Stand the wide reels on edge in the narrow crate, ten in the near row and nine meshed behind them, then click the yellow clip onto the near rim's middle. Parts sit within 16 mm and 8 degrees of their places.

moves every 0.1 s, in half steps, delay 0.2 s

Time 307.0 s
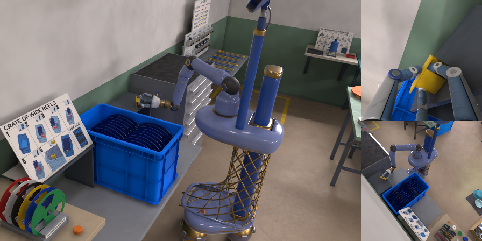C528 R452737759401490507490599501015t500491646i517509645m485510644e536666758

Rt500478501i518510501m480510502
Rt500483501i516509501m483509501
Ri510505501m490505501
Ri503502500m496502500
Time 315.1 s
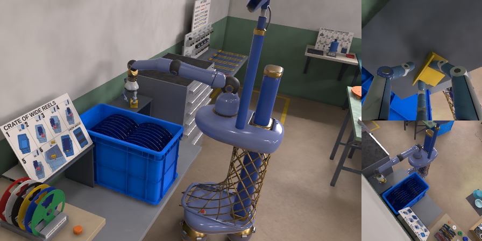C528 R439741757498600499600503509041t500475647i526514647m472516647e510662718

Rt500506500
Rt500505500
Rt500505500
Rt500505500
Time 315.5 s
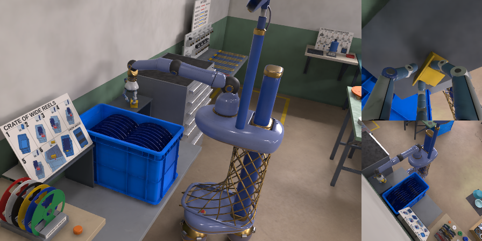C528 R439741757498600499600503510037t500482646i526515647m472516646e510662718

Rt500505500
Rt500505500
Rt500505500
Rt500505500
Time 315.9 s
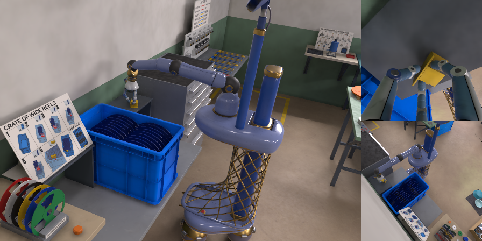C528 R439741757498600499600503510033t500488647i526515647m472516646e510662718

Rt500501499i497498499m502499500
Rt500505497i490494497m508496498
Rt500509494i484491493m514492495
Rt500511493i482491492m517491493
